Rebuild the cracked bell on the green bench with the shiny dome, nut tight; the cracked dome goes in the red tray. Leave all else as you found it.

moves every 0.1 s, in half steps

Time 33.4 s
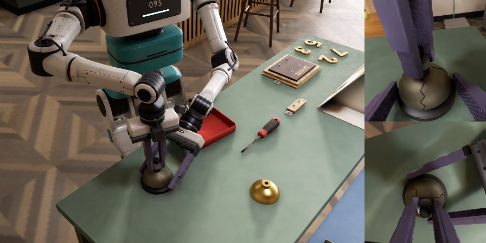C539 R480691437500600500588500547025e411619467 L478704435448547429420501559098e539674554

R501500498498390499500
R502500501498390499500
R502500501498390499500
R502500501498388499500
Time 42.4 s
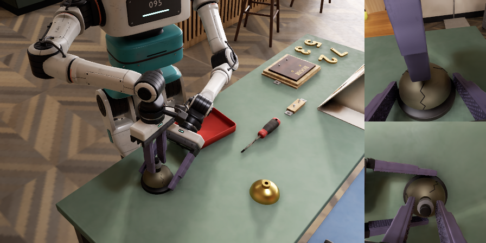C539 R480691437501600499441500419037e410620467 L478704435448547429420501559098e538674554

hold
R500500500500542500500
R500500500503586499500
R500500500503600499500
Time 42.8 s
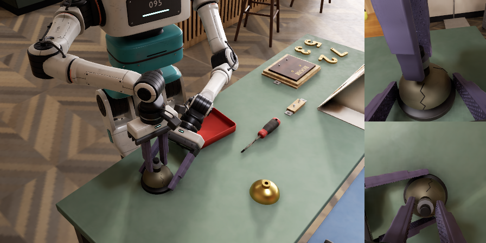C539 R480691437501600500413501450037e410621467 L478704435448547429420501559098e538674554

R500500500500602500500e500494500
R499500502500602500500
R501500503500602500500
R500500500502602501500
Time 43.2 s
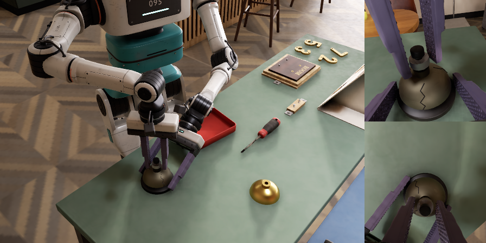C539 R480691437500600500403500525037e410620467 L478704435448547429420501559098e538673554

R500498500501600498500
R500500500501600498500e497494501
R500500500500602500500
R500498500500602500500
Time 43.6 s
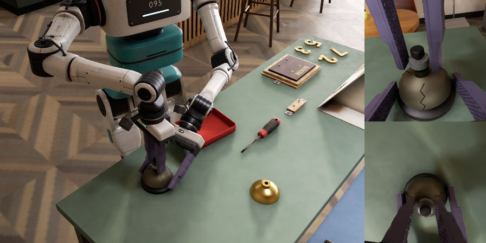C539 R480691437500600500448501585037e411619467 L478704435448547429420501559098e538674554

R499500502500602500500
R500500500501602498500
R500500500501600498500
R500500500502600501500
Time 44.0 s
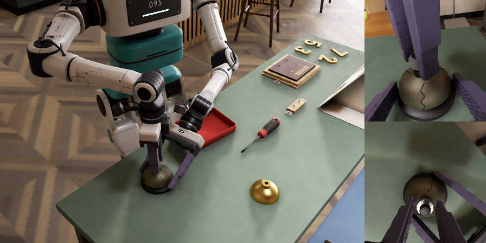C539 R480691437501600500522500598037e410619467 L478704435448547429420501559098e538674554

R500500500502602501500
R500500500500602500500e500494500
R499500502500602500500
R500500500500602500500
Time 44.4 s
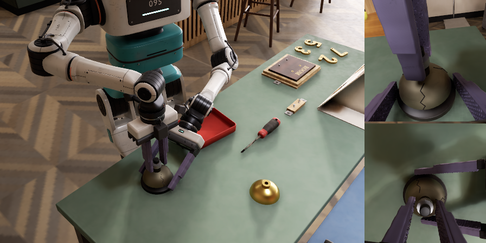C539 R480691437500600500584500554037e411619467 L478704435448547429420501559098e538673554

R500500500500594500463
R500500500500564500500
R499500502500532500500
R500500500500512500500
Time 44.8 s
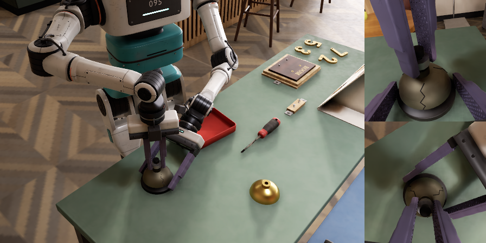C539 R480691437500600500599500516025e411619467 L478704435448547429420501559098e538674554

hold
hold
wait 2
R500498500500456500500
R500498500500412500500
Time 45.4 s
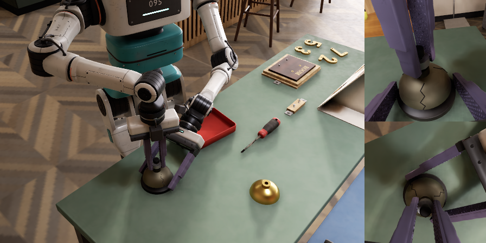C539 R480691437500600500593500537025e411619467 L478704435448547429419501559098e538674554

R500498500500398500500
R500498500498398499500e500492500
R500498500498398499500
R502498501500396500500
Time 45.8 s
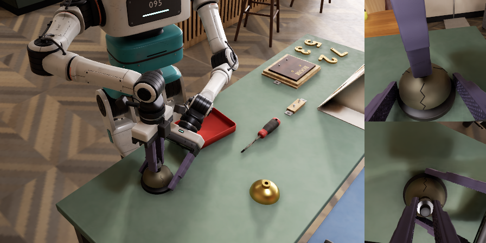C539 R480691437501600500540500592025e411618467 L478704435448547429420501559098e538674554

R502496501498396499500
R502496501498396499500
R500496500498398499500
R500496500498398499500 L500498500
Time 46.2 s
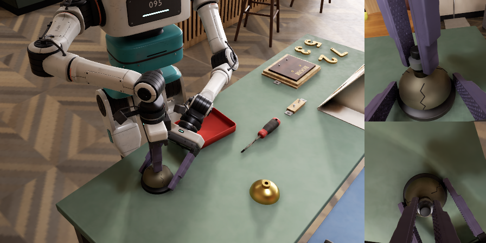C539 R480691437500600500464500593025e411619467 L478704435448547429420501559098e538674554

R500496500498396499500
R502496501498396499500
R502496501498396499500
R502496501500396500500
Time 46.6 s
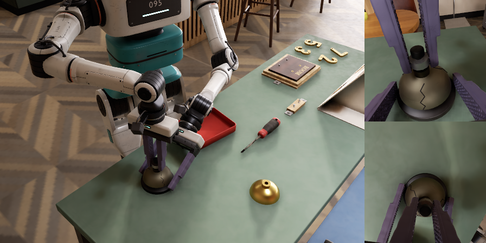C539 R480690437500600500408500539025e411620467 L478704435448547429420501559098e538674554

R501496503500398500500
R499494502498398499500
R499494502498396499500e493494501
R499498502500396500500
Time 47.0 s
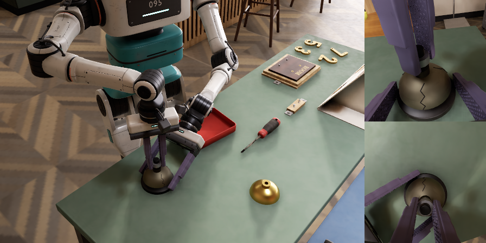C539 R480690437501600499407501463025e410620467 L478704435448548429420501559098e538674554

R499500502500398500500
R500502500500404500500
R500500500499440502500
R499498502499480502500
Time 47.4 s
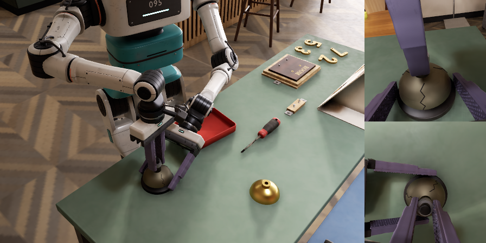C539 R480690437501600500441500419025e410620467 L478704435448548429420501559098e538674554

R499498502
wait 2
R499496502
R499490502
R499480502
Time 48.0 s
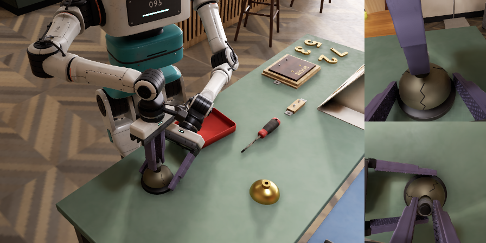C539 R480689437500600500441500419025e410620467 L478704435448547429420501559098e538674554

R500470500 L500498500499500502514
R501460498
R496452498
R481456498
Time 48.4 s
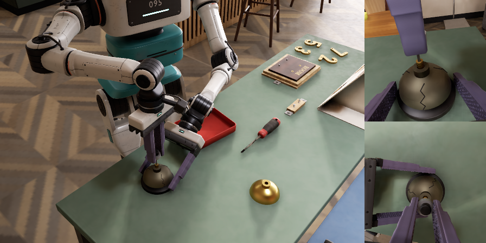C539 R480681437501600500441500419025e410616467 L478703435448547429420501559111e538674554

R462466496500502500500 L501498503
R440480492500514500500 L501486503
R425492492502528501500 L499470502503500497500
R418498491503534499500 L501458503510500492500
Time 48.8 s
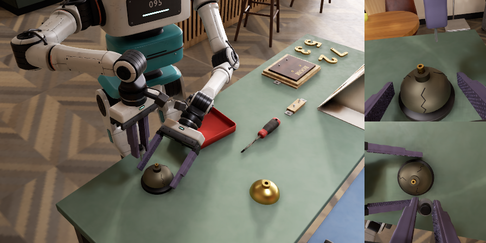C539 R467676435501600499432500426025e400615468 L478700435448548429420500559112e539673553

R421498490502534501500e433494518 L505458504520500485460
R435498492500534500500 L506464507527500479460
R454498494500538500500 L506474507530500478460
R477500496502562501500 L501484503526500481500
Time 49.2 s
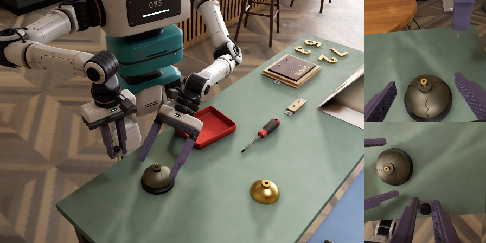C539 R453675434501600499415501448025e387614471 L479692436456566440420501559093e540662544

R494500499502586501500 L496492498519500487460
R500500500502596501500 L496500494510500492474
R500498500500592500500 L497504492
R500500500500556500500
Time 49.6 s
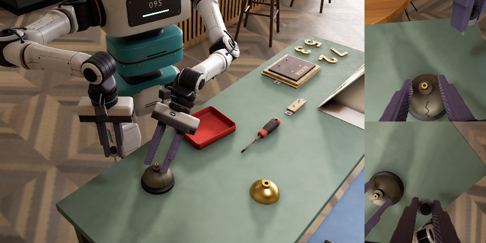C539 R452675434501600500401501513025e387614471 L479691435461575446420501560046e535655539

R500500500500518500500
hold
R502500501500500500500
hold
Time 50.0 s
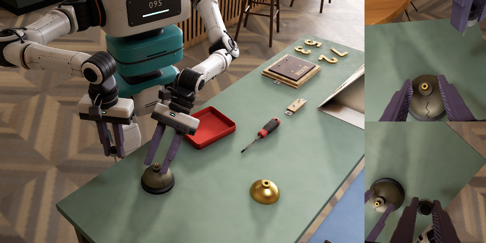C539 R452675434501600500402501521025e387615471 L479691435461574446420501560046e535655539

R500500500
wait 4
L500502500
hold
hold
hold
L500500500500500500460
L500500500500500500460
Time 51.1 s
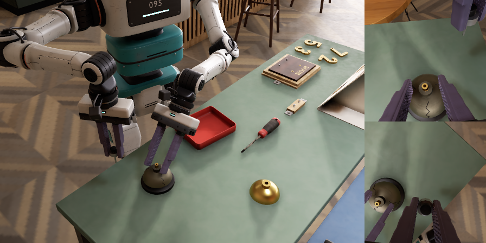C539 R452675434501600500402501521025e387615471 L479692435461574446420501560046e535655539

L500500500500500500460
hold
L498500499500500500469
hold
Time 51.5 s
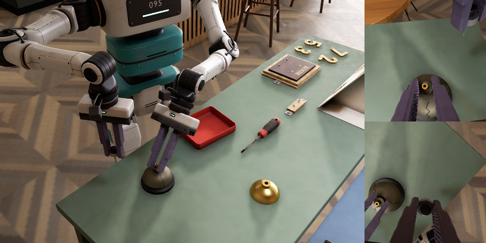C539 R452675434501600500402501521025e387615471 L478692435461574446420501560023e535655539

L500496500
L500488500
L500478500
L499470502
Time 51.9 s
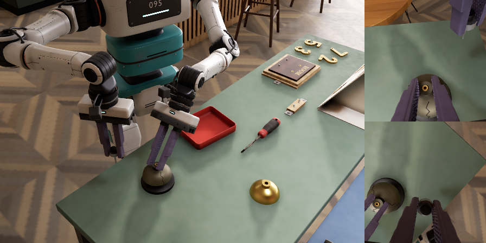C539 R452675434501600500402501521025e387615471 L478689435461574446420501560023e535654538

L500458500
L500444500
L506444511
L519454531
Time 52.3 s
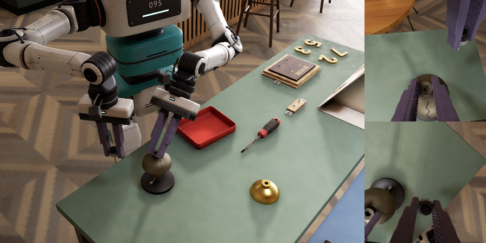C539 R452676434501600500402501521025e387615471 L479678437461574446420501560023e537650537

L537470554
L550488573e563536544
L558500586502500501500
L559506588
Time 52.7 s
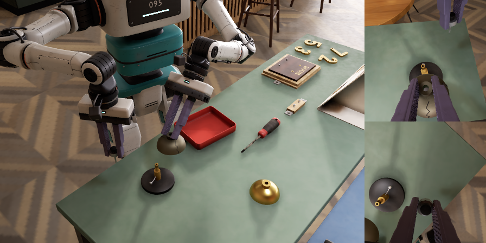C539 R452675434501600500402501521025e387614471 L490675453461574445419501559023e551656546

L559512588502500501500
L557518587
L558522586502500501500
L558524586
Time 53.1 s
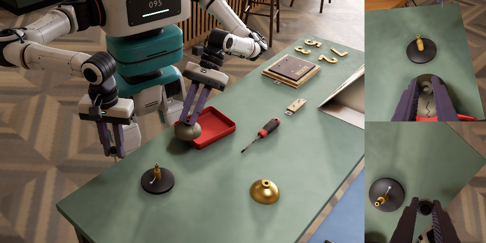C539 R452676434501600500402501521025e387614471 L503679472461574445419501559023e565663562

L558526586
L556528585
L548526577
L539520559500498500500
